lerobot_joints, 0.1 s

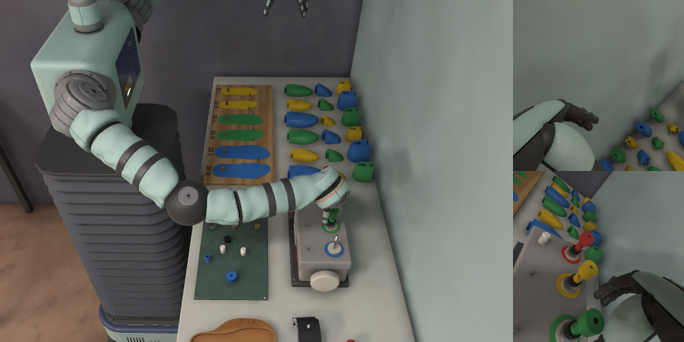R joints 54 45 -41 60 110 -73 -24, 595 -255 1016, 0 0 -100, 57 82 0, 65, tips 13 0 105, 20 78 105, 6 78 105. L joints 112 66 -75 107 118 -100 98, 470 143 1348, 0 0 -100, -100 0 0, 81, tips 13 10 103, 18 -89 104, 3 -90 105. Torso joints 380. Base. Camera 411 -997 1873, -1 72 -70, 100 1 0
{"right_j1.pos": 54.3, "right_j2.pos": 45.2, "right_j3.pos": -41.5, "right_j4.pos": 59.7, "right_j5.pos": 110.0, "right_j6.pos": -73.1, "right_j7.pos": -24.2, "right_grip.pos": 80, "right_thumb_x.pos": 12.7, "right_thumb_y.pos": 0.4, "right_thumb_z.pos": 104.5, "right_index_x.pos": 20.2, "right_index_y.pos": 77.6, "right_index_z.pos": 105.3, "right_middle_x.pos": 5.7, "right_middle_y.pos": 78.2, "right_middle_z.pos": 105.5, "left_j1.pos": 111.8, "left_j2.pos": 66.0, "left_j3.pos": -75.2, "left_j4.pos": 106.6, "left_j5.pos": 117.9, "left_j6.pos": -100.4, "left_j7.pos": 97.6, "left_grip.pos": 100, "left_thumb_x.pos": 12.7, "left_thumb_y.pos": 10.3, "left_thumb_z.pos": 103.3, "left_index_x.pos": 17.8, "left_index_y.pos": -89.0, "left_index_z.pos": 104.3, "left_middle_x.pos": 3.4, "left_middle_y.pos": -89.5, "left_middle_z.pos": 105.3, "t1.pos": 379.8, "forward.pos": 0.0, "left.pos": 0.0, "turn_left.pos": 0.0}

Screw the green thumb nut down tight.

{"right_j1.pos": 54.4, "right_j2.pos": 45.0, "right_j3.pos": -41.5, "right_j4.pos": 59.5, "right_j5.pos": 110.0, "right_j6.pos": -73.2, "right_j7.pos": -24.2, "right_grip.pos": 55, "right_thumb_x.pos": 12.7, "right_thumb_y.pos": 11.6, "right_thumb_z.pos": 104.5, "right_index_x.pos": 20.2, "right_index_y.pos": 65.7, "right_index_z.pos": 105.3, "right_middle_x.pos": 5.7, "right_middle_y.pos": 66.3, "right_middle_z.pos": 105.5, "left_j1.pos": 111.7, "left_j2.pos": 65.9, "left_j3.pos": -75.2, "left_j4.pos": 106.4, "left_j5.pos": 117.8, "left_j6.pos": -100.4, "left_j7.pos": 97.5, "left_grip.pos": 100, "left_thumb_x.pos": 12.7, "left_thumb_y.pos": 10.3, "left_thumb_z.pos": 103.3, "left_index_x.pos": 17.8, "left_index_y.pos": -89.0, "left_index_z.pos": 104.3, "left_middle_x.pos": 3.4, "left_middle_y.pos": -89.5, "left_middle_z.pos": 105.3, "t1.pos": 379.8, "forward.pos": 0.0, "left.pos": 0.1, "turn_left.pos": 0.0}
